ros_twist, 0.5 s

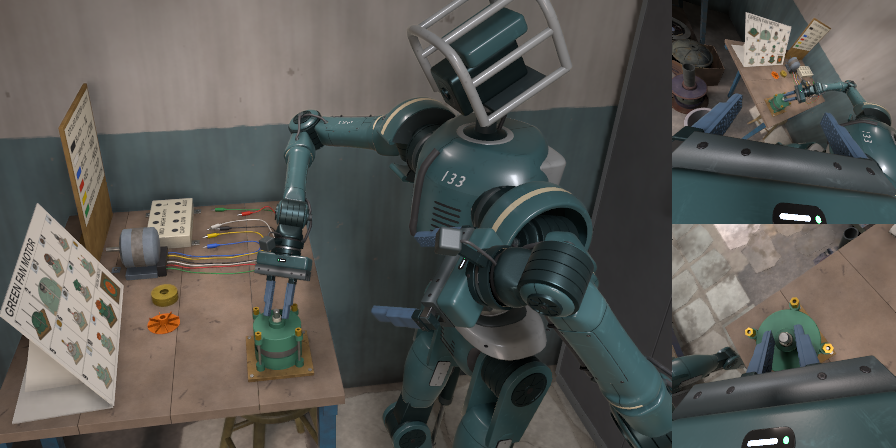R 407 -112 124, 34 53 -78, 84 -54 0, 29. L 346 343 505, 39 -81 -43, -72 -56 40, 110. Base. Camera 653 940 973, -29 -81 -51, -94 34 0

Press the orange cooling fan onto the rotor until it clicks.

right_twist: {linear: {x: 0.087, y: -0.072, z: 0.084}, angular: {x: -0.04, y: 0.05, z: -0.30}}
right_gripper: {position: 0.029}
left_twist: {linear: {x: 0.000, y: 0.000, z: 0.000}, angular: {x: 0.00, y: 0.00, z: 0.00}}
left_gripper: {position: 0.110}
cmd_vel: {linear: {x: 0.000, y: 0.000}, angular: {z: 0.000}}
